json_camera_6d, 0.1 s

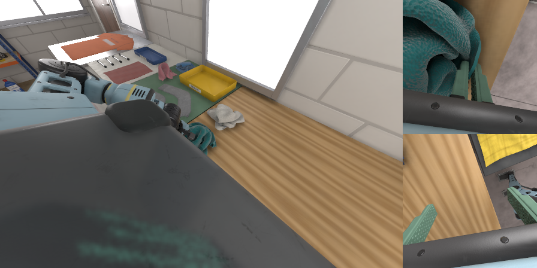R 510 390 77, 0 62 79, -82 45 -36, 110. L -101 50 669, 7 57 82, -71 61 -36, 7. Base. Head 45 52. Camera 1373, 0 -62 -79
{"right": {"position": [0.510, 0.390, 0.077], "rotation": [0.577, 0.644, -0.502, -0.817, 0.453, -0.357], "gripper": 0.110}, "left": {"position": [-0.101, 0.050, 0.669], "rotation": [0.702, 0.557, -0.443, -0.709, 0.605, -0.362], "gripper": 0.007}, "base": [0.000, 0.000, 0.000], "head": [0.786, 0.907]}

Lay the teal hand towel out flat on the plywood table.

{"right": {"position": [0.509, 0.386, 0.080], "rotation": [0.584, 0.649, -0.487, -0.812, 0.465, -0.354], "gripper": 0.097}, "left": {"position": [-0.098, 0.038, 0.655], "rotation": [0.702, 0.557, -0.444, -0.709, 0.605, -0.363], "gripper": 0.007}, "base": [0.000, 0.000, 0.000], "head": [0.784, 0.907]}
